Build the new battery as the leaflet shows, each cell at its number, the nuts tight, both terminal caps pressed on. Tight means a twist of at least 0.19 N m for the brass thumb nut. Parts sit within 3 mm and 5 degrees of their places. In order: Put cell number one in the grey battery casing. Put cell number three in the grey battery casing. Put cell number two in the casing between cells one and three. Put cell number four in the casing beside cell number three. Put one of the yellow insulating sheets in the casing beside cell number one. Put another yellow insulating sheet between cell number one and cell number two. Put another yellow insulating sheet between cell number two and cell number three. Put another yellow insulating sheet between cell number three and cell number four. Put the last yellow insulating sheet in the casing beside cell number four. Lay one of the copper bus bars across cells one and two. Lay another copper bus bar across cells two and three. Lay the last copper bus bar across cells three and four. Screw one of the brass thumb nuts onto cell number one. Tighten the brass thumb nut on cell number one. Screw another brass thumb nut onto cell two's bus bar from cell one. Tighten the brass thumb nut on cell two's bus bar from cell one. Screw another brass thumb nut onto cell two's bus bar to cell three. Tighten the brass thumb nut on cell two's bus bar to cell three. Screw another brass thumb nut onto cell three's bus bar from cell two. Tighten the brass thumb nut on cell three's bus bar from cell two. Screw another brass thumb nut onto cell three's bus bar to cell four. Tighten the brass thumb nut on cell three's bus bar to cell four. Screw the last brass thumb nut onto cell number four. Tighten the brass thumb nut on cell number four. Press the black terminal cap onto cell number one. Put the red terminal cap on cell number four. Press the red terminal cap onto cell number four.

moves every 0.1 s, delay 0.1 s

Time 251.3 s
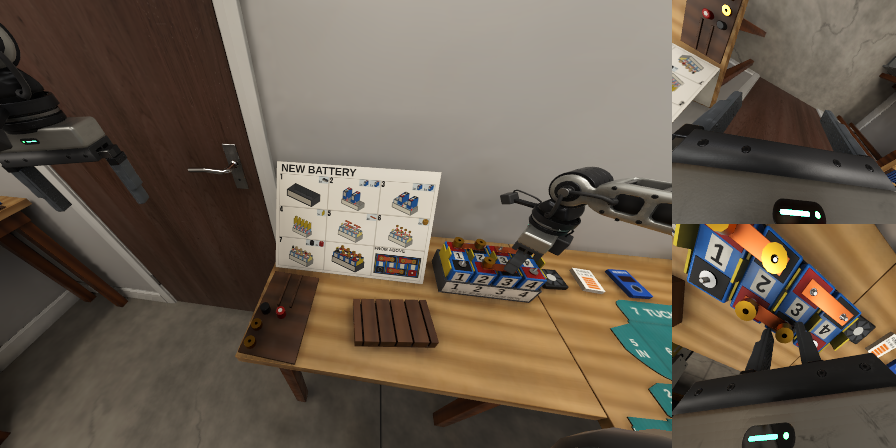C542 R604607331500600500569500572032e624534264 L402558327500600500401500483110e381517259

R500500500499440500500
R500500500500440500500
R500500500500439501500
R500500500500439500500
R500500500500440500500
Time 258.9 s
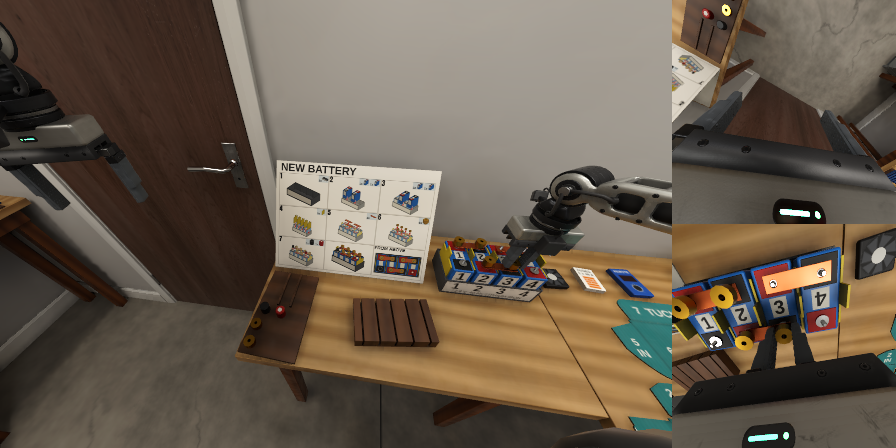C542 R604607331500600500597500477021e624535263 L402557327500600500401500483110e381517259

R500500499500559500500
R500500499500559500500
R500500499500559500500
R500500499500559500500
R500500499500559500500
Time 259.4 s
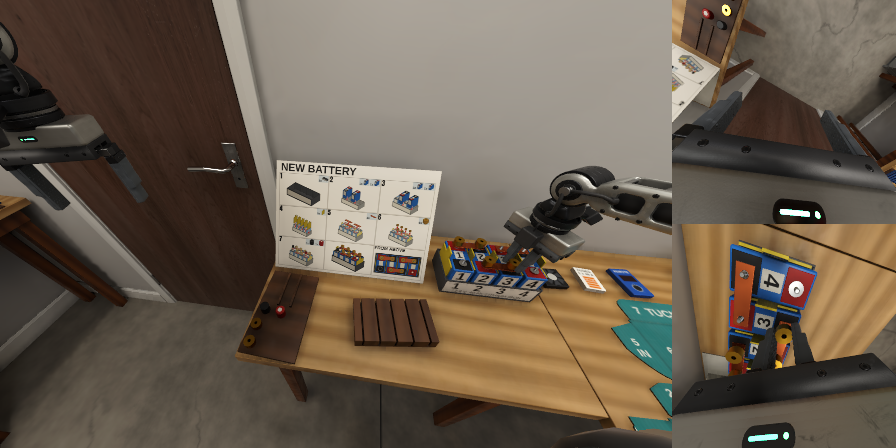C542 R604607331500600500524500403021e624535263 L402557327500600500401500483110e381517259

R500500500500556500500
R500500500499537500500
hold
R500500500500503500500
hold
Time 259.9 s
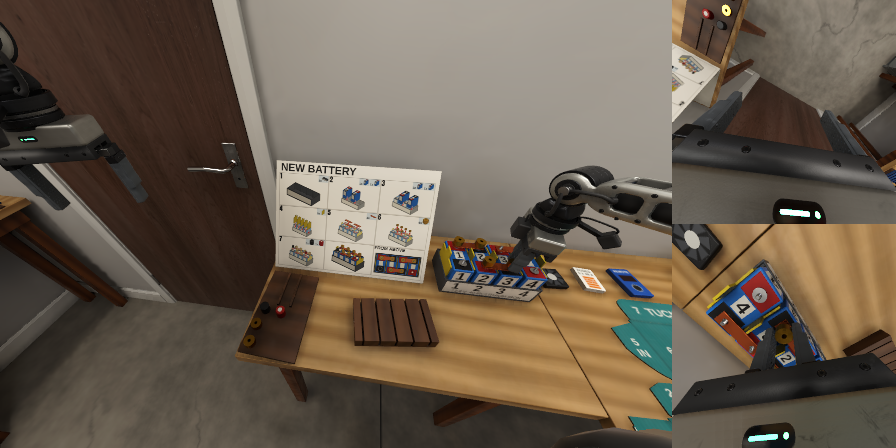C542 R604607331500600500452500412023e624535264 L402557327500600500401500483110e381517259

hold
R500500500500500500510
R500500500500500500508
hold
hold
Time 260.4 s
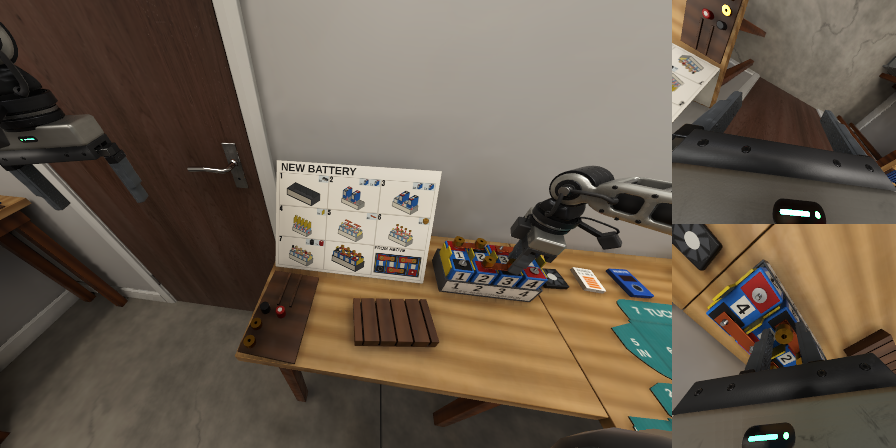C542 R604607331500600500451500413031e624535264 L402557327500600500401500483110e381517259

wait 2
R500492500
R498483499500499500500
R489477498500495500500
R477476496500489500500
R460481494500480500500
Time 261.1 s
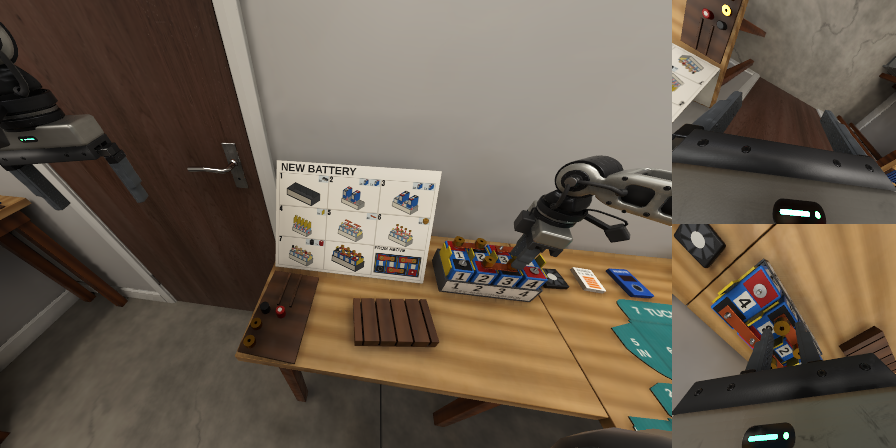C542 R602601330500600500454500411031e625534263 L402557327500600500401500483110e381517259

R447488492500473500500
R440494491500470500500
R438499490500469500500
R438502490499469500500
R439504490499470500500e481510534
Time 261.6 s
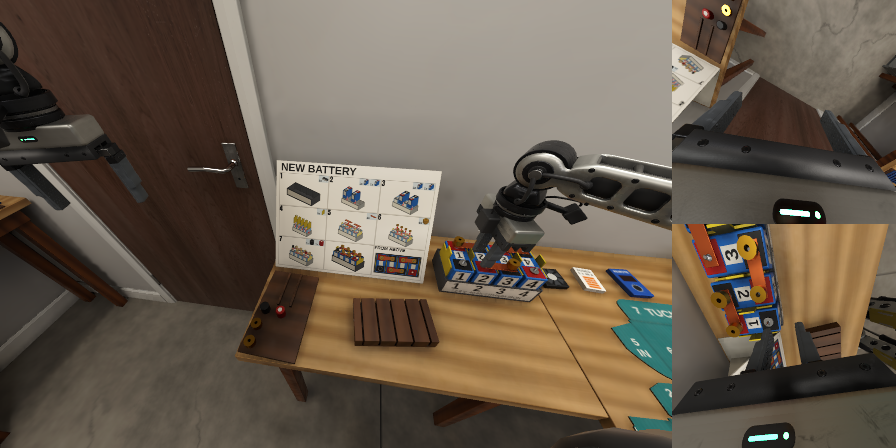C542 R575595326500600500500500400031e621537271 L402557327500600500401500483110e381517259

R439505490500470501500
R439506490500469501500
R439508490500469500500
R439509490500470500500
R439510490500470501500
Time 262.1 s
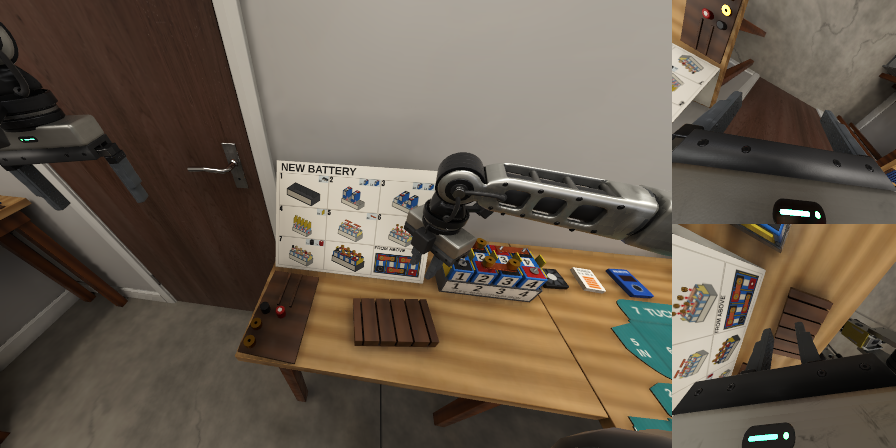C542 R542598321501600500555500416031e607544291 L402557327500600500401500483110e381517259

R440510490500470501500e452510532
R440511490500470500500
R440511491500470500500
R439512490500470501500
R440513490500470501500
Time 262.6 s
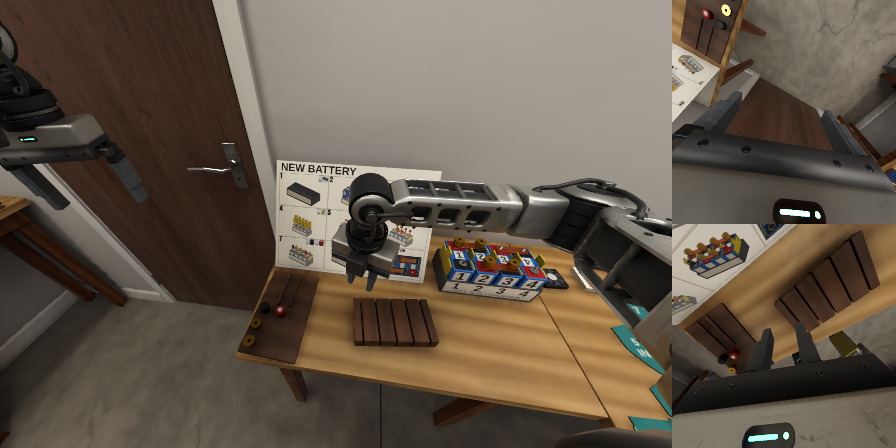C542 R510604316501600500591499458031e581550307 L402557327500600500401500483110e381517259

R440514490500470501500
R440514490500471501500
R441516490500471500500
R441517490500471500500
R444518491500472501500
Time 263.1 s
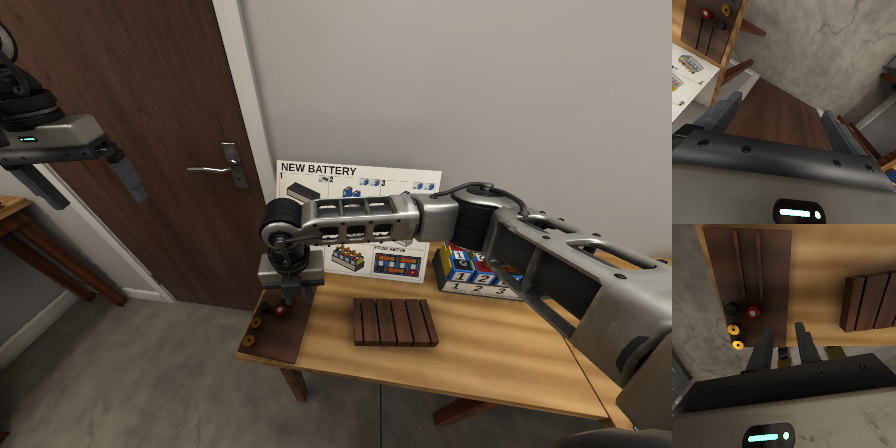C542 R477612311501600500599499513031e549554312 L402557327500600500401500483110e381517259

R449519492500475501500
R463519494500482501500
R478517496501489501500
R491513499501495501500
R497508501
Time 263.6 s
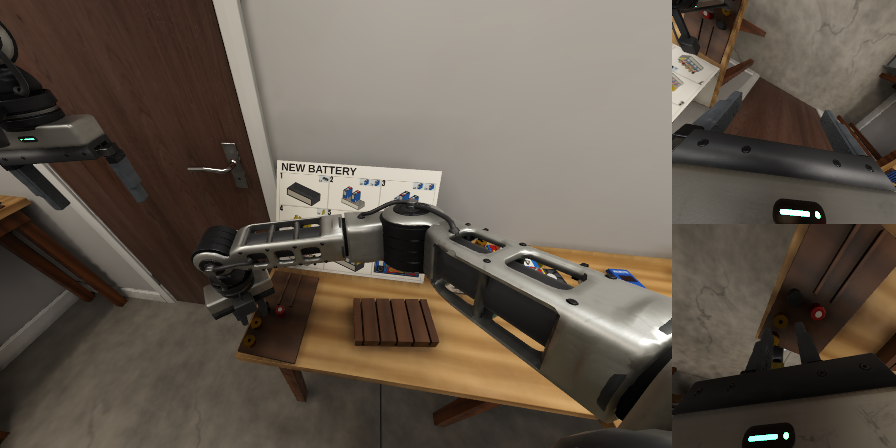C542 R455621307501600500587499550031e526557305 L402557327500600500401500483110e381517259

hold
R500501500
hold
hold
R501505500
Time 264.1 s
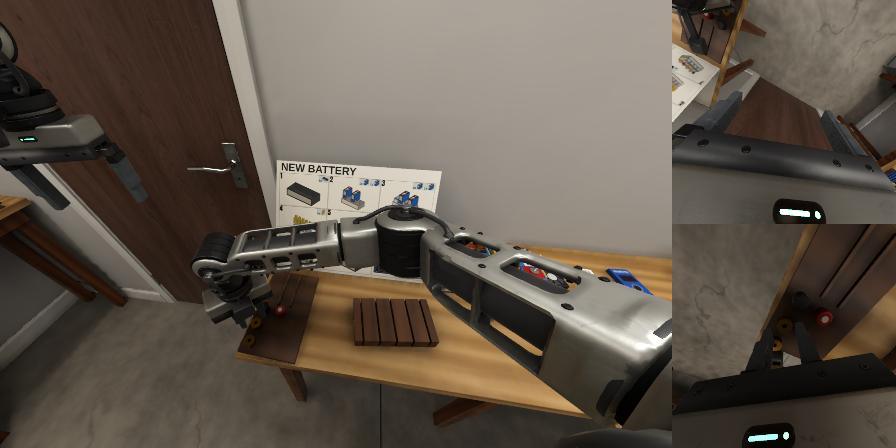C542 R454623307500600501586500551031e525557304 L402557327500600500401500483110e381517259

R501511500
R501516500
R500518500
R500514500
R499507500
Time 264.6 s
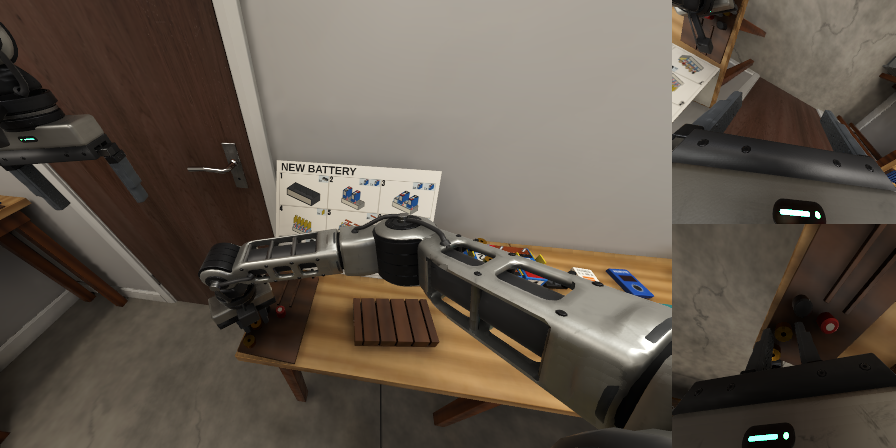C542 R454630307500600500586499551031e524560303 L402557327500600500401500483110e381517259

R499502500
hold
hold
R500500500499500500482
hold
hold
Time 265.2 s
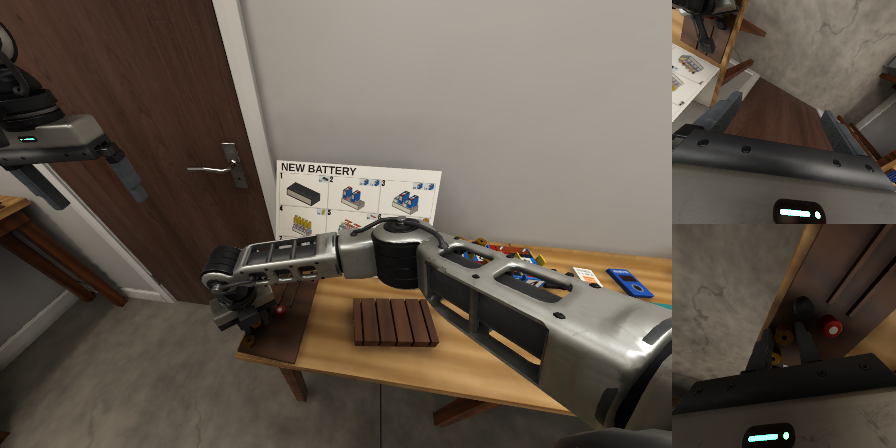C542 R454631307500600500586500551030e524561302 L402557327500600500401500483110e381517259

hold
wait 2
R500492500
R500483500
R501476501501499500500
R505474501500497500500
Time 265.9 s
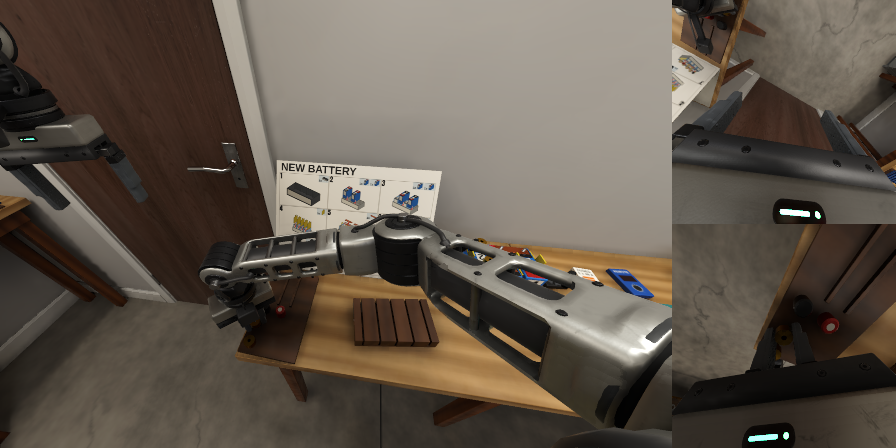C542 R454628307500600500586500551023e525560303 L402557327500600500401500483110e381517259

R517476505500492500500
R532479509500485500500
R546482512499478500500
R554483514499474499500
R558485515500472499500
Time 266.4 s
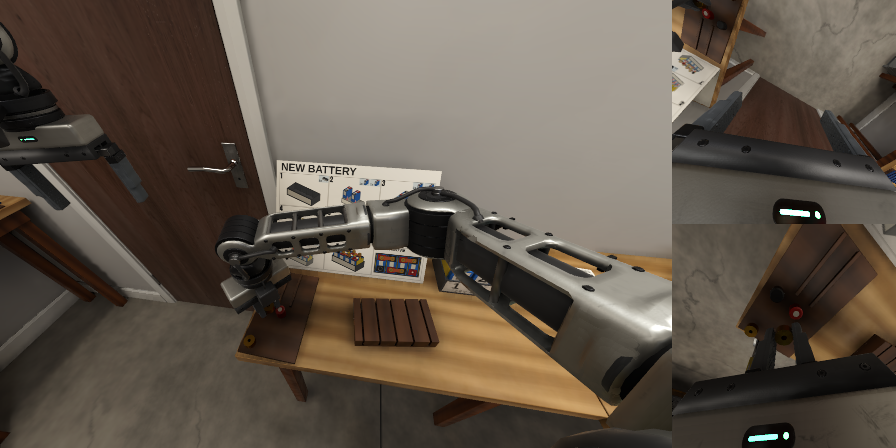C542 R466616310499600500573500568023e538553310 L402557327500600500401500483110e381517259

R560487515500471500500
R560488515499471500500
R560489515499471499500
R560490516500471499500
R560491516500471499500
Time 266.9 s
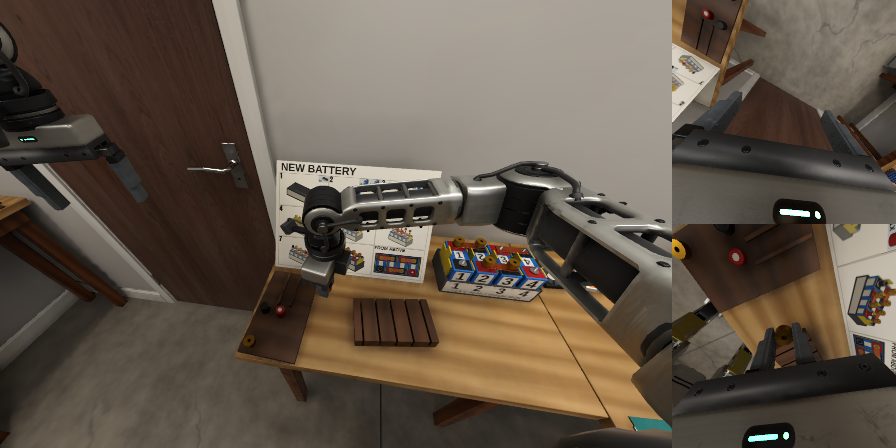C542 R498609318500600500529500596023e570545312 L402557327500600500401500483110e381517259

R560491516500471500500
R560491515500471500500
R560492515500471500500
R560493516500471499500
R560493516500470499500
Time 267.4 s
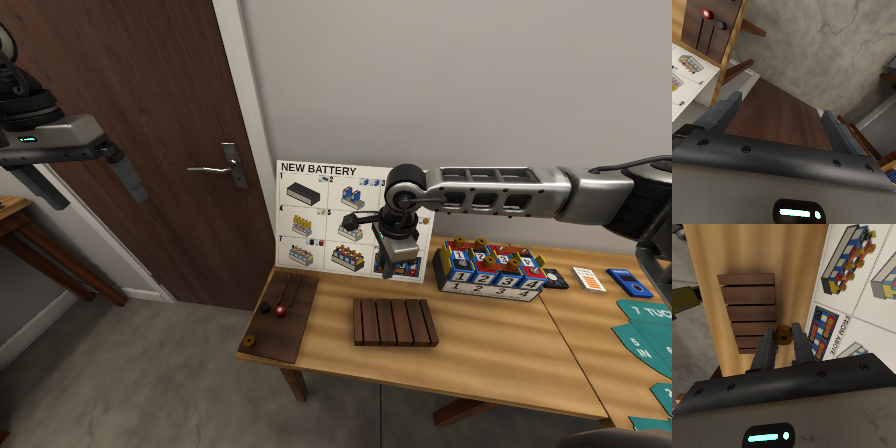C542 R530604326499600500476499597023e598539300 L402557327500600500401500483110e381517259

R560493516500470499500
R560493516500470500500
R560494516500470500500e523490473
R561495516500470499500
R560496516500470499500
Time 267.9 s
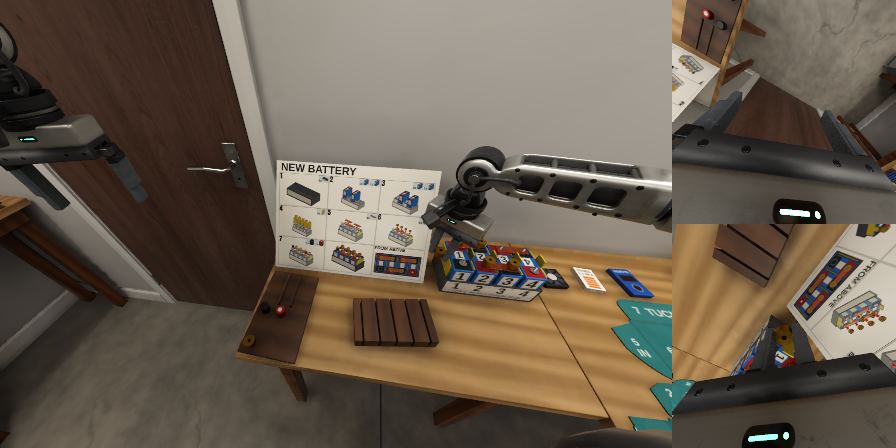C542 R563600335499600500429499570023e614534284 L402557327500600500401500483110e381517259

R560497515500470500500
R560499515500470500500
R558500515500472499500
R552503514500474499500
R538507510500481499500
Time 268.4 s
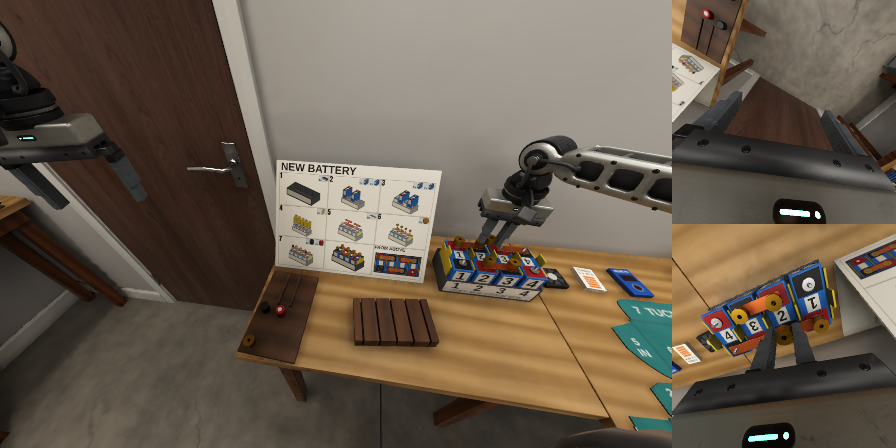C542 R595599343499600500403499525023e619533275 L402557327500600500401500483110e381517259

R523510506501488499500
R510509503501494500500
R502506501500498500500
R499503500
R499502500
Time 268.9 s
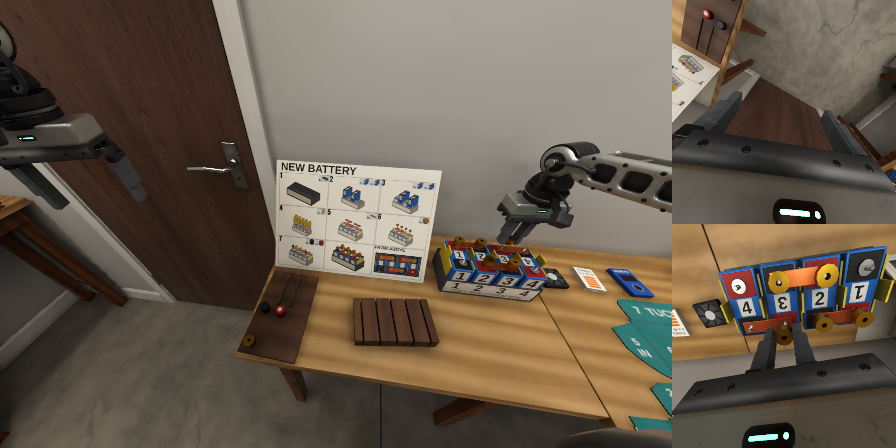C542 R607603346500600500400500505023e619535275 L402557327500600500401500483110e381517259

hold
R500500500
R500500500500499500500
R500502500500498500500
R500505500500497500500
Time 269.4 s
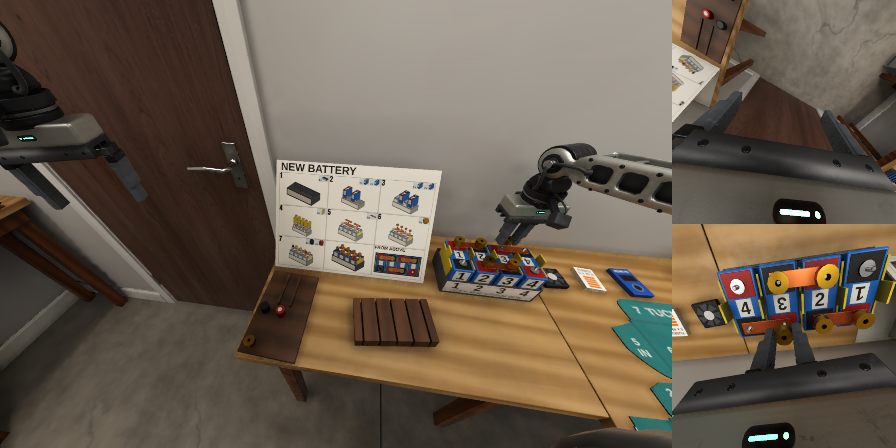C542 R607603346500600500400500504023e619535276 L402557327500600500401500483110e381517259

R499507500
R499508500
R500506500
R501504500
hold
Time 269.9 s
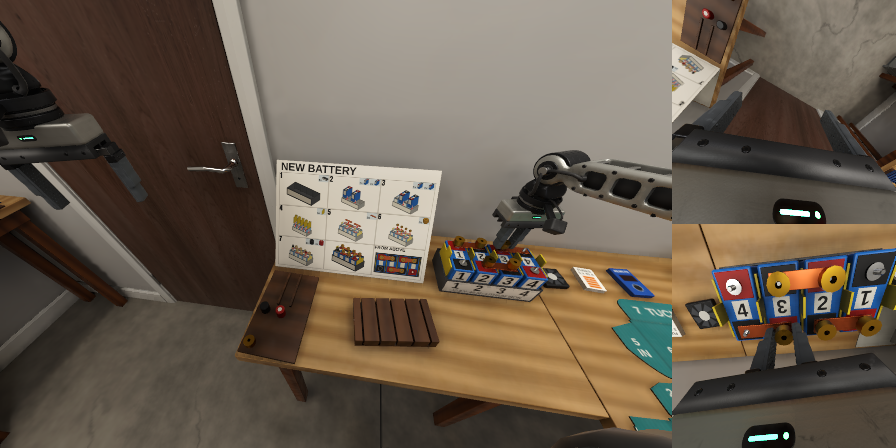C542 R607607346500600500400500501023e619535276 L402557327500600500401500483110e381517259

R500501500
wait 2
R500501500500525500500
R500501500500549500500
R500501500500559500500e500496501
R500501500500560500500
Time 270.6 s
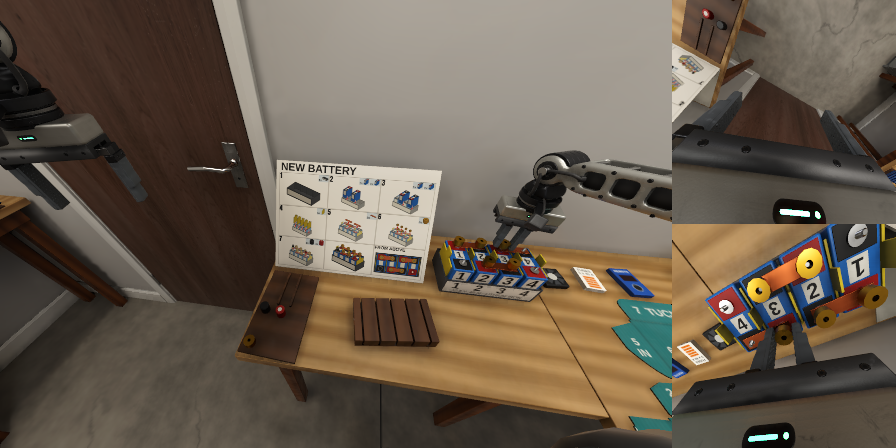C542 R607607346500600500411500545023e619536276 L402557327500600500401500483110e381517259

R500501500500561500500
R500501500500560500500
R500501500500560500500
R500501500500560500500
R501501500500561500500
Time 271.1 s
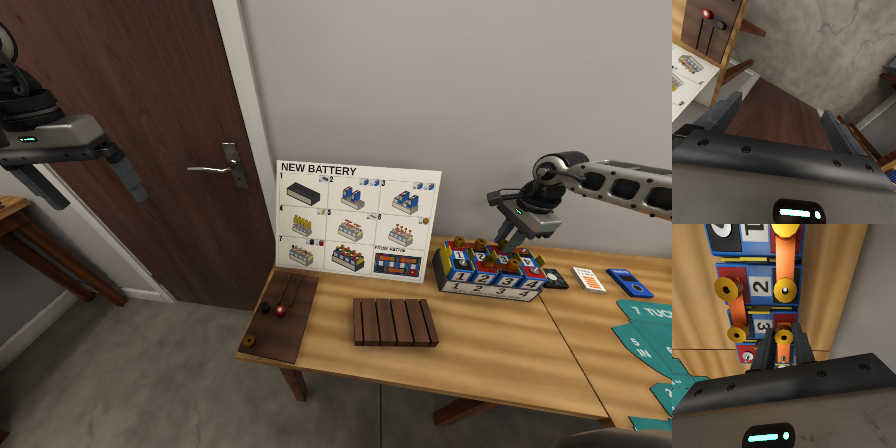C542 R606607346500600500501500600023e619535276 L402557327500600500401500483110e381517259

R501501500500561500500
R500501500500560500500
R500501500500560500500
R500501500500561500500e500497501
R500501500500561500500
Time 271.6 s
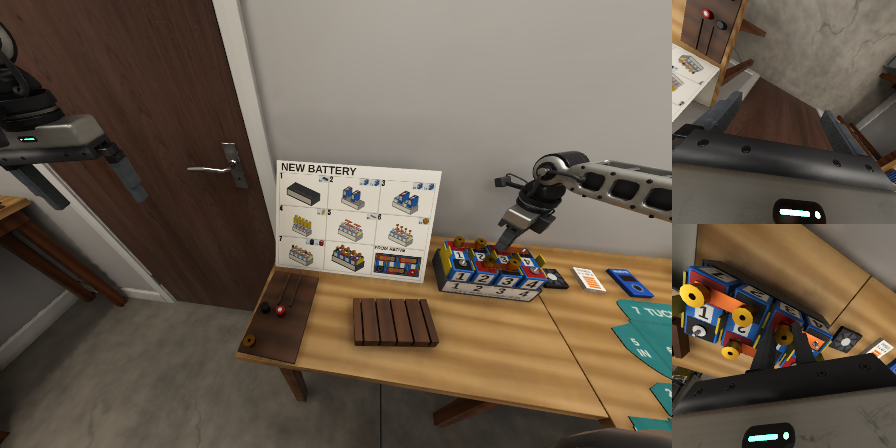C542 R607607346500600500590500543023e619536276 L402557327500600500401500483110e381517259

R500501500500560500500
R500501500500560500500
R500501500500560500500
R500501500500560500500
R500501500500561500500
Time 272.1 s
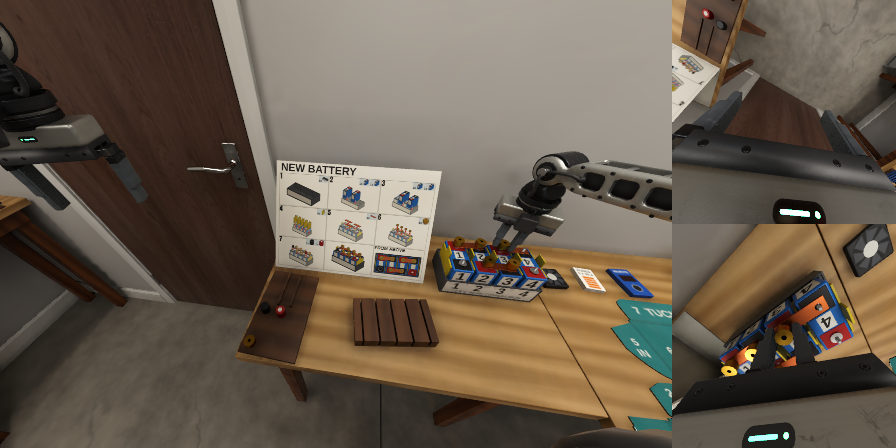C542 R607607346500600500579500438023e619536276 L402557327500600500401500483110e381517259

R500501500500561500500
R500501500500560500500e500497501
R500501500500560500500
R500501500500560500500
R500501500500561500500
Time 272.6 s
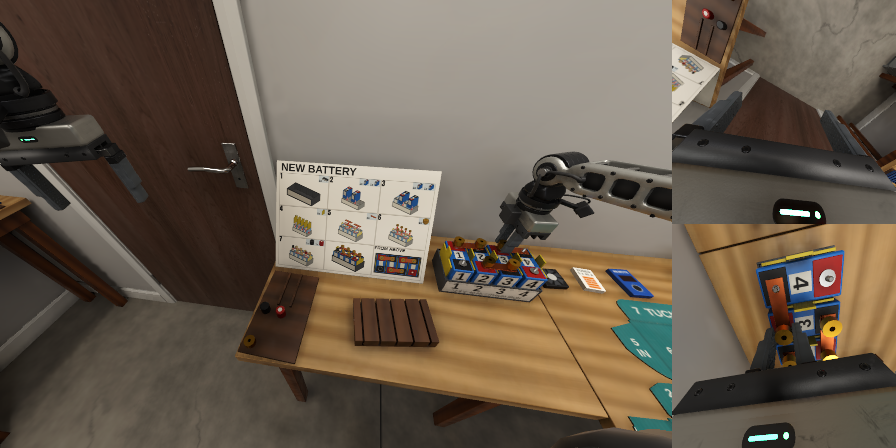C542 R607607346500600500479500402023e619535277 L402557327500600500401500483110e381517259

R500501500500561500500
R500501500500552500510
R500501500500511500508
R500500501500467500500
R500499500500444500500
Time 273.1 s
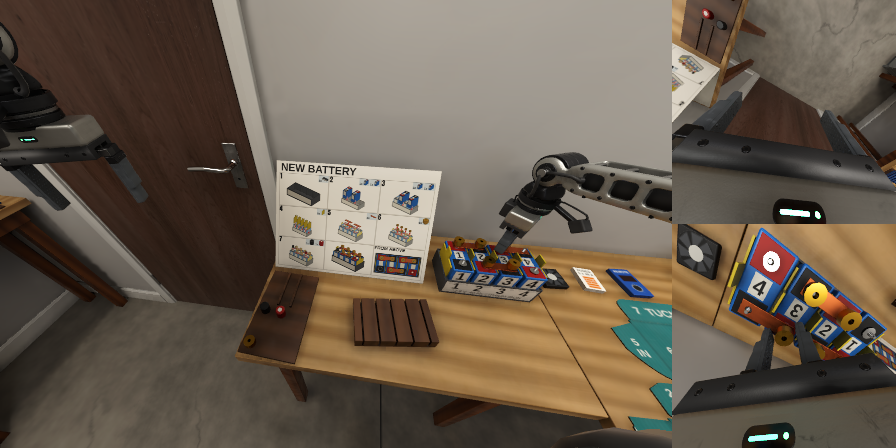C542 R607608346500600500425500433031e619536276 L402557327500600500401500483110e381517259

R500499500500439500500e500496502
R500500500500439500500
R500499501500440500500
R500500500500440500500
R500500500500440500500
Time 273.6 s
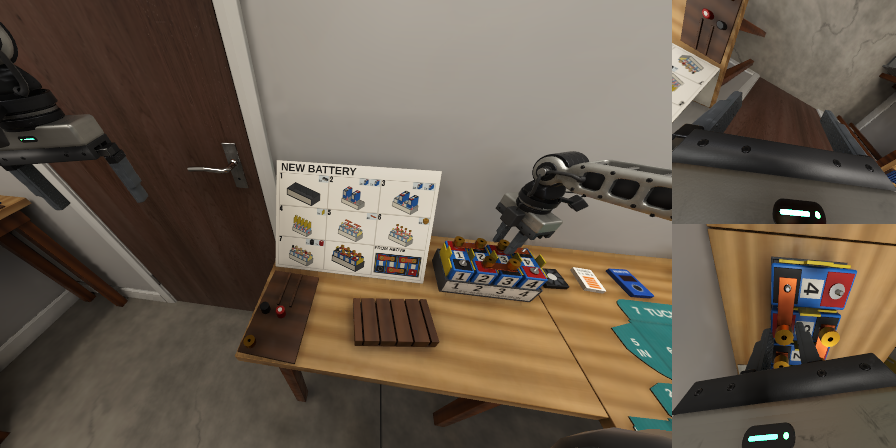C542 R607607346500600500526500403031e619535277 L402557327500600500401500483110e381517259

R500500500500440500500
R500499500500440500500
R500499500500439500500
R500500500500439500500
R500500500500440500500
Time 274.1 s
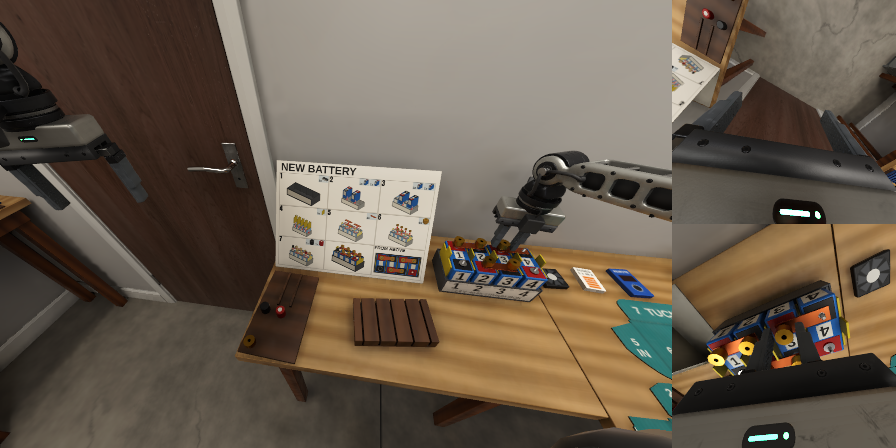C542 R607607346500600500598500481031e619536276 L402557327500600500401500483110e381517259

R500500500500440500500e500497501
R500499500500440500500
R500499500500440500500
R500500499499439500500
R500500500500439500500
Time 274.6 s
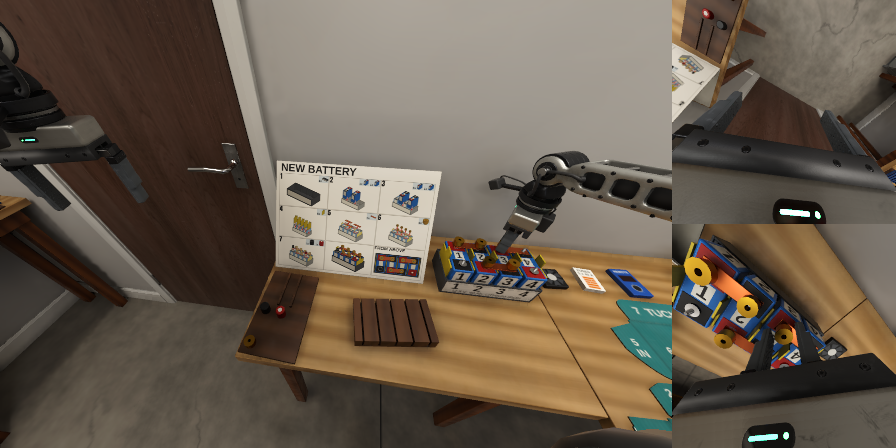C542 R607607346500600500561500579031e619535276 L402557327500600500401500483110e381517259

R500500500500440500500
R500500500500440500500
R500499500500440500500
R500499500500440500500
R500500500499440500500e500497500
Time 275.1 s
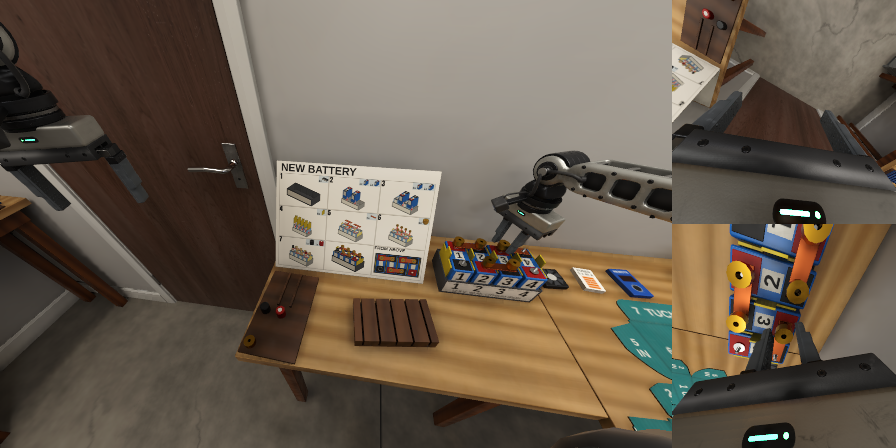C542 R607607346500600501456499590031e619536276 L402557327500600500401500483110e381517259

R500500500499439500500
R500499501500439500500
R500500500500444500500
R500500500500465500500
R500500500500487500500
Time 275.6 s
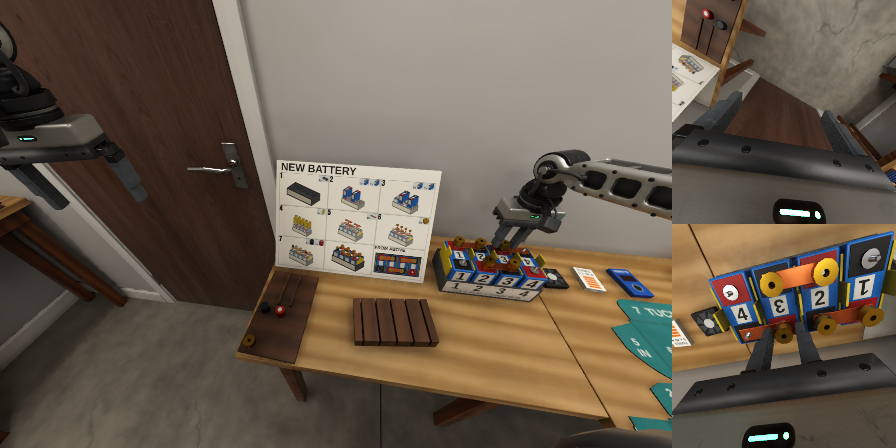C542 R607606346500600500400500506031e619535276 L402557327500600500401500483110e381517259

hold
hold
R500500500500525500482
R500500500500549500500
R500500500500559500500
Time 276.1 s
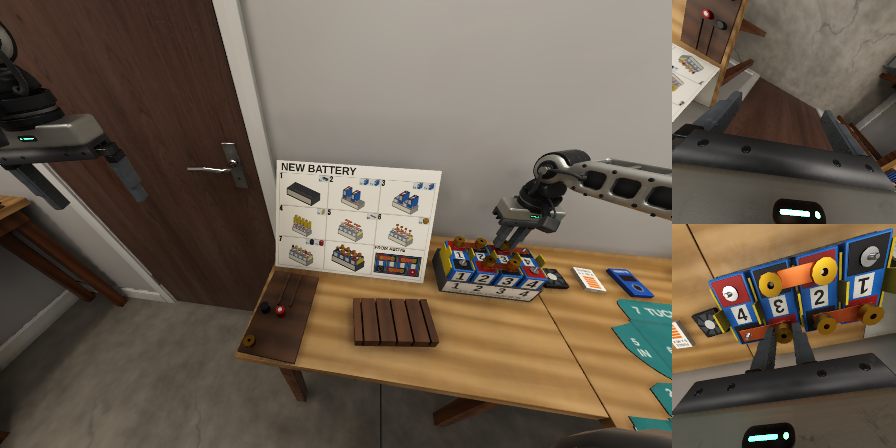C542 R607606346500600500403500525023e619535276 L402557327500600500401500483110e381517259

R500500500500560500500e500497501
R500500500500561500500
R500500500500561500500
R500500500500560500500
R500500500500560500500
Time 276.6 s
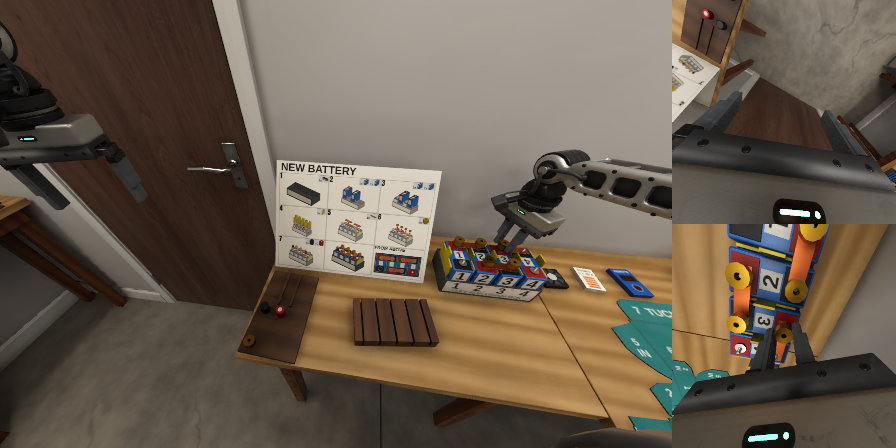C542 R607606346500600500479500598023e619535276 L402557327500600500401500483110e381517259

R500500500500561500500
R500500500500561500500
R500500500500560500500
R500500500500560500500e500497501
R500500500500560500500
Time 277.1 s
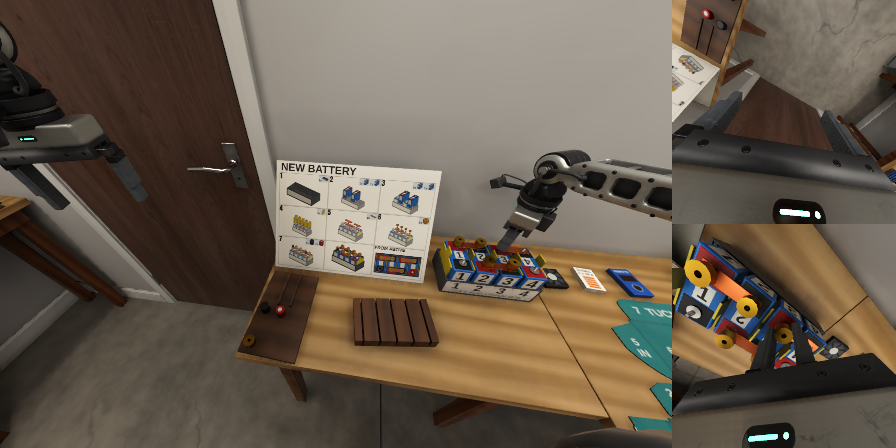C542 R607606346500600500579500562023e619536276 L402557327500600500401500483110e381517259

R500500500500561499500
R500500500500561499500
R500500500500560500500
R500500500500560500500
R500500500500560500500
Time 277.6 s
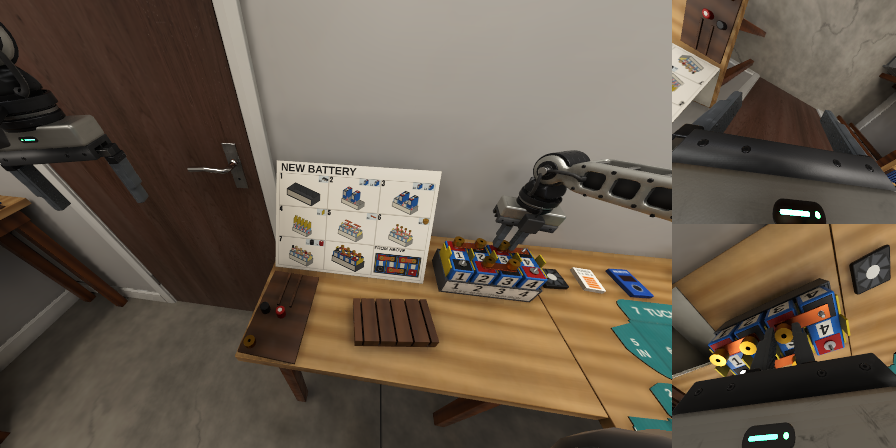C542 R607607346500600500590500457023e619536276 L402557327500600500401500483110e381517259

R500500500500561500500
R500500500500561500500e500497502
R500500500500560499500
R500500500500560499500
R500500500500560500500
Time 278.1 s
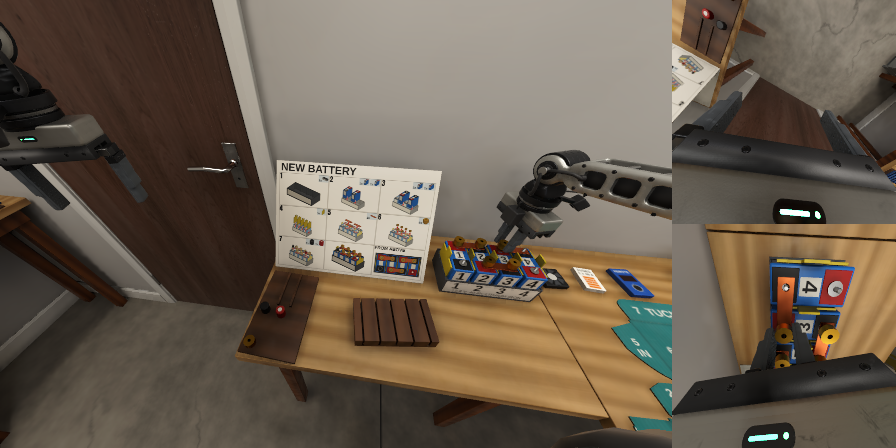C542 R607607346500600500501500400023e619535276 L402557327500600500401500483110e381517259

R500500500500561500500
R500500500500561500500
R500500500500552500510
R500500500500511500508
R500500500500466500500
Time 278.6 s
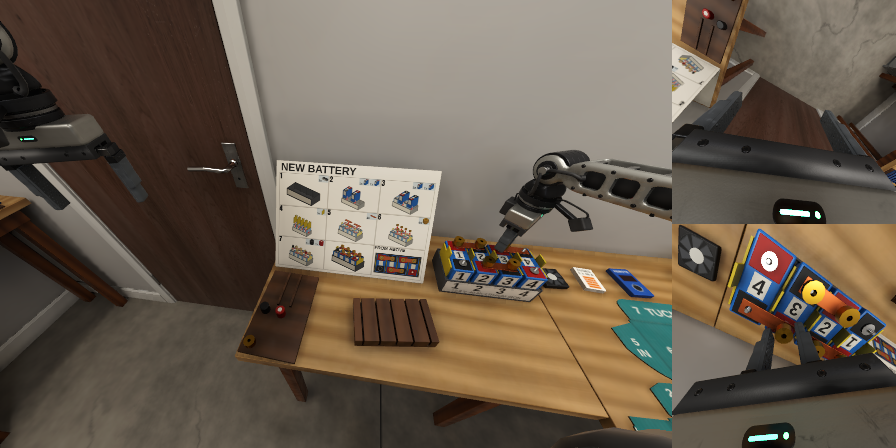C542 R606607346500600500417500444033e619536276 L402557327500600500401500483110e381517259

R500500500500444500500e500498501
R500500500500440500500
R500500500500440500500
R500500500500440500500
R500500500500440500500
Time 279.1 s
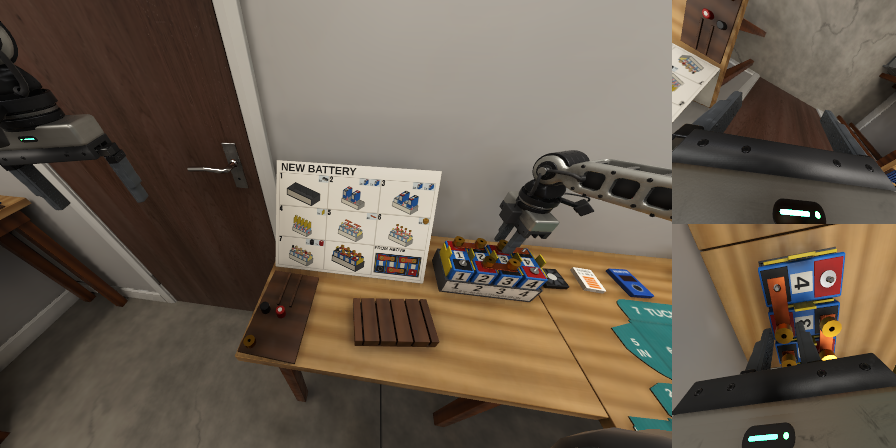C542 R607607346500600500504500400031e619535276 L402557327500600500401500483110e381517259

R500500500500439500500
R500500500500439500500e500497501
R501500500500440500500
R500500500500440500500
R500500500500440500500
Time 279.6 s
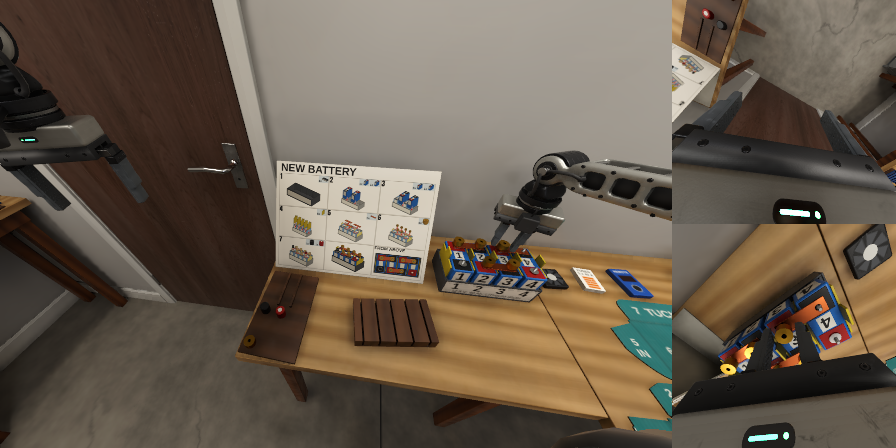C542 R607607346500600500591500459031e619535276 L402557327500600500401500483110e381517259

R500500500500440500500
R500500500500440500500
R500500500499439500500
R500500500500439500500
R500500500500440500500
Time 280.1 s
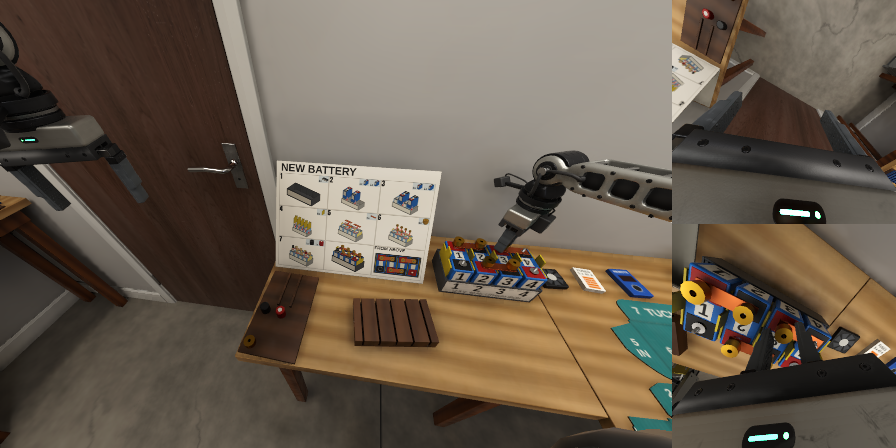C542 R607607346500600500577500564031e619536276 L402557327500600500401500483110e381517259

R500500499500440500500e501497499
R500500500500440500500
R500499501500440500500
R500500500499439500500
R500500500499439500500
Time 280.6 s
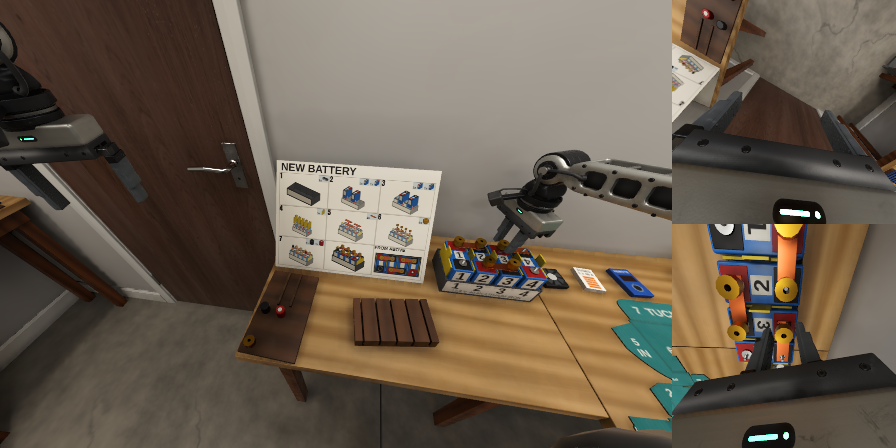C542 R607606346500600500477500597031e619535276 L402557327500600500401500483110e381517259

R500500500500440500500
R500500500500440500500
R500500500500440500500e500498501
R500500500500444500500
R500500500500464500500
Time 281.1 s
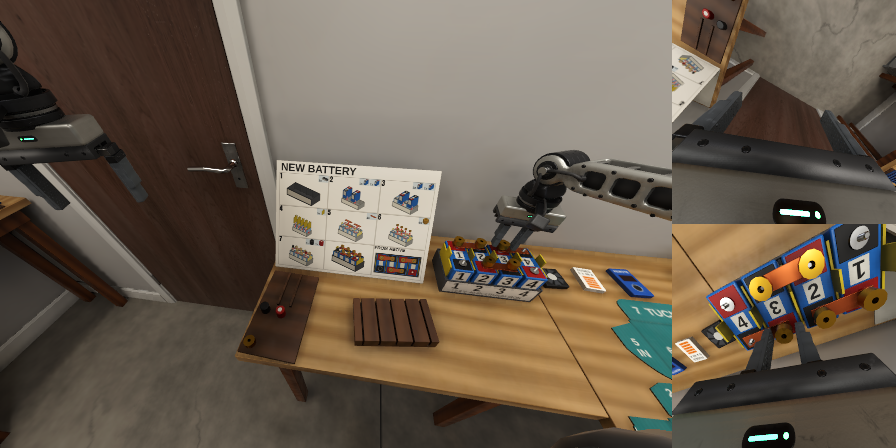C542 R607607346500600500403500523031e619536276 L402557327500600500401500483110e381517259

hold
R500500500500498500500
hold
R500500500500504500482
R500500500500525500500
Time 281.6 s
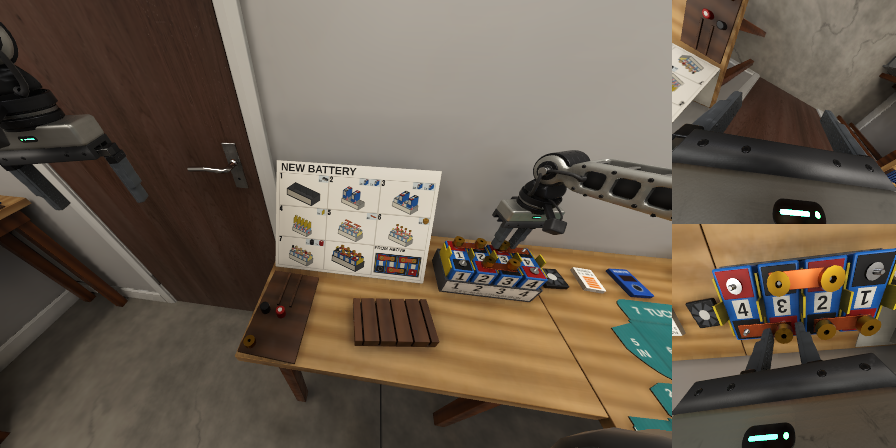C542 R607607346500600500400500502031e619535276 L402557327500600500401500483110e381517259

R500500500500547500500
R500500500500558500500
R500500500500560500500
R500500500500560500500e500497501
R500500500500561500500
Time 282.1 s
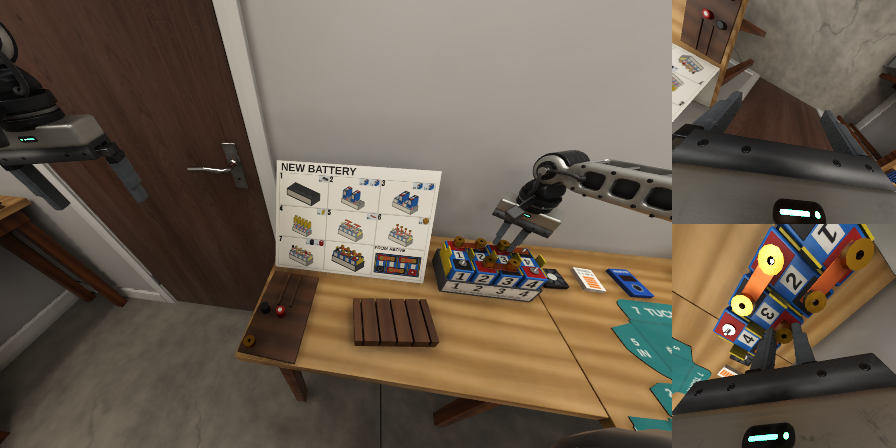C542 R607607346500600500439500579023e619536276 L402557327500600500401500483110e381517259

R500500500500561500500
R500500500500560500500
R500500500500560500500
R500500500500561500500
R500500500500561500500
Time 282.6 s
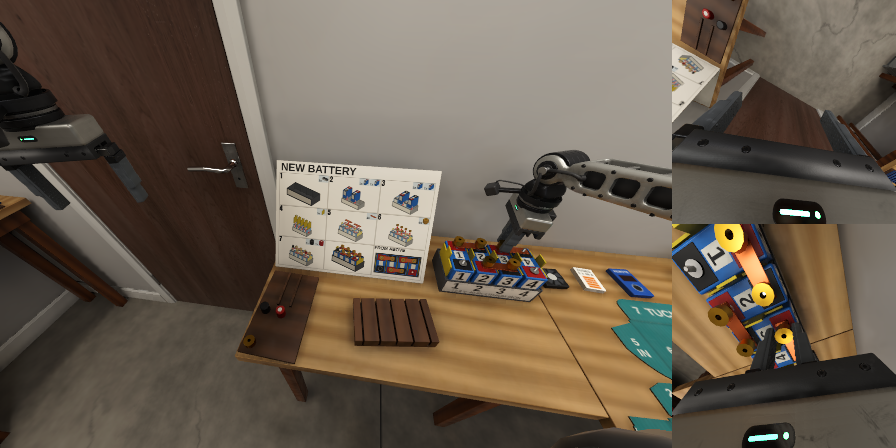C542 R607607346500600500544500590023e619535276 L402557327500600500401500483110e381517259

R500500500500560500500
R500500500500560499500e500497500
R500500500500560499500
R500500500500560500500
R500500500500561500500
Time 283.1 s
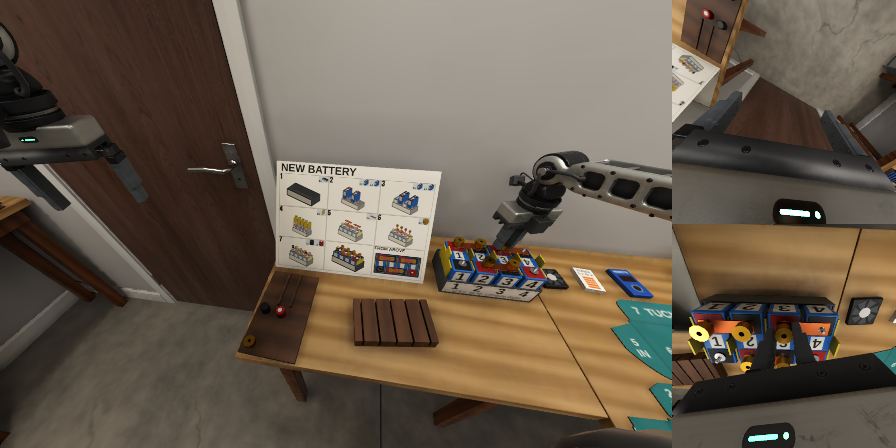C542 R607607346500600500600500500023e619535277 L402557327500600500401500483110e381517259

R500500500500561499500
R500500500500560499500
R500500500500560500500
R500500500500561500500e500497502
R500500500500561500500
